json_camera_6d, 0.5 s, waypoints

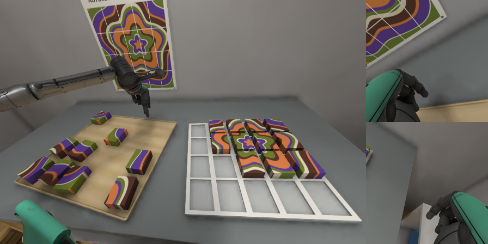R 504 41 140, 8 80 60, 40 -57 71, 40, tips 15 9 124, 15 84 125, 6 44 74, -9 40 66, -21 39 60. L -152 -54 591, 9 80 59, 13 58 -81, 38, tips 15 -10 124, 15 -83 126, 6 -43 74, -10 -40 66, -21 -39 59. Base. Head 24 26. Camera 383, -8 -80 -59
{"right": {"position": [0.504, 0.041, 0.140], "rotation": [-0.913, -0.185, 0.363, 0.400, -0.574, 0.714], "gripper": 0.040, "thumb": [0.015, 0.009, 0.124], "index": [0.015, 0.084, 0.125], "middle": [0.006, 0.044, 0.074], "ring": [-0.009, 0.040, 0.066], "little": [-0.021, 0.039, 0.060]}, "left": {"position": [-0.152, -0.054, 0.591], "rotation": [0.987, -0.152, 0.050, 0.130, 0.577, -0.806], "gripper": 0.038, "thumb": [0.015, -0.010, 0.124], "index": [0.015, -0.083, 0.126], "middle": [0.006, -0.043, 0.074], "ring": [-0.010, -0.040, 0.066], "little": [-0.021, -0.039, 0.059]}, "base": [0.000, 0.000, 0.000], "head": [0.418, 0.454]}

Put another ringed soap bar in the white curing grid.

{"right": {"position": [0.504, 0.041, 0.140], "rotation": [-0.913, -0.184, 0.364, 0.401, -0.574, 0.714], "gripper": 0.040, "thumb": [0.015, 0.009, 0.124], "index": [0.015, 0.084, 0.125], "middle": [0.006, 0.043, 0.074], "ring": [-0.009, 0.040, 0.065], "little": [-0.021, 0.039, 0.060]}, "left": {"position": [-0.300, -0.064, 0.624], "rotation": [0.739, -0.449, 0.503, 0.668, 0.392, -0.632], "gripper": 0.039, "thumb": [0.015, -0.010, 0.124], "index": [0.016, -0.084, 0.126], "middle": [0.006, -0.043, 0.074], "ring": [-0.010, -0.040, 0.065], "little": [-0.021, -0.039, 0.059]}, "base": [0.000, 0.000, 0.000], "head": [0.418, 0.454]}
